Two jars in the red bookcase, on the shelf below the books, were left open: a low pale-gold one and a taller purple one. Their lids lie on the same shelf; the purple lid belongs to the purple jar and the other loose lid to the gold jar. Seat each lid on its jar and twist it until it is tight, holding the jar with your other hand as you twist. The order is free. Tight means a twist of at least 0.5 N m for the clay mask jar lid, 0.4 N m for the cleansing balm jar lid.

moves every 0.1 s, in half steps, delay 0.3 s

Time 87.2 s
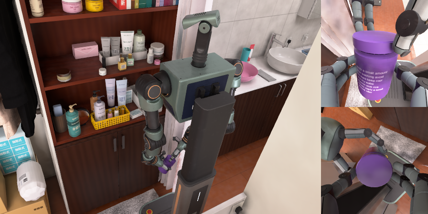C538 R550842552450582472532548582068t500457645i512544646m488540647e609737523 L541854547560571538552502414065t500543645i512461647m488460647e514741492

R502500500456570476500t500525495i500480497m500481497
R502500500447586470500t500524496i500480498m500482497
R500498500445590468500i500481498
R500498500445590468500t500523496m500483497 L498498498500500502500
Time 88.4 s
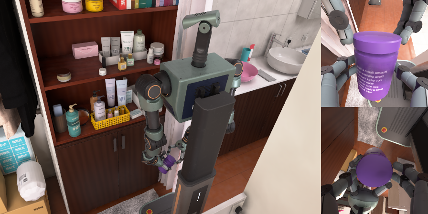C538 R550842552450581471566515426067t500457645i512543646m488540647e609737523 L541854547560571537551502414065t500543645i512460647m488460647e514741492

R502498500445592468500t500525495i500480497m500481497
R502498500445592468500t500527495i500478497m500480497
R502498500445590468500
R502498500445590468500t500528494
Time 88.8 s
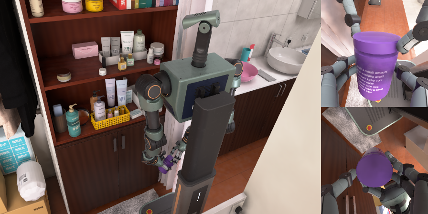C538 R550842552450581471502468405067t500457645i512543646m488540647e609737523 L541854547560571537551502414065t500543645i512461647m488460647e515741492

R502498500443592468500m500479496
R502498500442594466500
R502496500445592468500
R502496500445590468500
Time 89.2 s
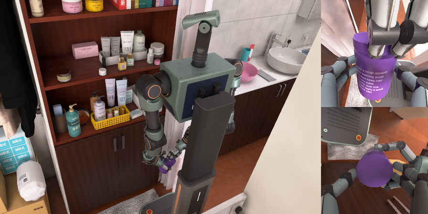C538 R550842552449581472438443446066t500458645i512543646m488540647e609737523 L541854547560571537551502414065t500543645i512461647m488460647e515741492

R502498500445586470500 L498498498500500500500
R502498500454574475500
R502496500464560479500
R502496500471546484500
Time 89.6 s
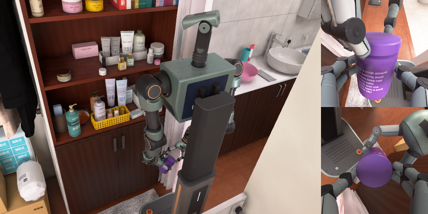C538 R550842552450582471414455522066t500458645i512543646m488540647e609737523 L541854547560571537551502414065t500543645i512461647m488460647e515741492

R502496500480534489500 Lt500475496i500524495
R502498500489518494500
hold
hold
